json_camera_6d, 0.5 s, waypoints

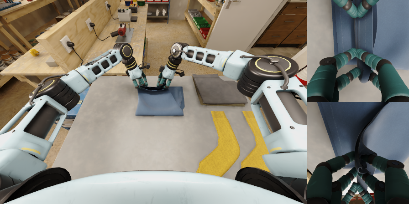R 47 -102 626, -34 59 73, 2 78 -63, 2, tips 19 -7 128, 19 11 128, -19 5 133, -19 -5 133. L -61 -103 625, 35 59 73, -2 79 -62, 0, tips 19 1 131, 19 -8 133, -19 -1 126, -19 15 128. Base. Head 0 55. Camera 662, 0 -57 -82
{"right": {"position": [0.047, -0.102, 0.626], "rotation": [0.941, 0.195, 0.276, 0.022, 0.780, -0.625], "gripper": 0.002, "thumb": [0.019, -0.007, 0.128], "index": [0.019, 0.011, 0.128], "middle": [-0.019, 0.005, 0.133], "ring": [-0.019, -0.005, 0.133]}, "left": {"position": [-0.061, -0.103, 0.625], "rotation": [0.938, -0.196, -0.286, -0.024, 0.787, -0.617], "gripper": 0.000, "thumb": [0.019, 0.001, 0.131], "index": [0.019, -0.008, 0.133], "middle": [-0.019, -0.001, 0.126], "ring": [-0.019, 0.015, 0.128]}, "base": [0.000, 0.000, 0.000], "head": [-0.001, 0.959]}

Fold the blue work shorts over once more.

{"right": {"position": [0.048, -0.116, 0.668], "rotation": [0.943, 0.196, 0.270, 0.023, 0.769, -0.639], "gripper": 0.000, "thumb": [0.019, 0.013, 0.116], "index": [0.019, -0.019, 0.108], "middle": [-0.019, -0.038, 0.096], "ring": [-0.019, 0.038, 0.096]}, "left": {"position": [-0.061, -0.117, 0.667], "rotation": [0.939, -0.191, -0.285, -0.032, 0.777, -0.628], "gripper": 0.000, "thumb": [0.019, -0.026, 0.110], "index": [0.019, 0.036, 0.096], "middle": [-0.019, 0.022, 0.107], "ring": [-0.019, -0.013, 0.112]}, "base": [0.000, 0.000, 0.000], "head": [-0.001, 0.958]}
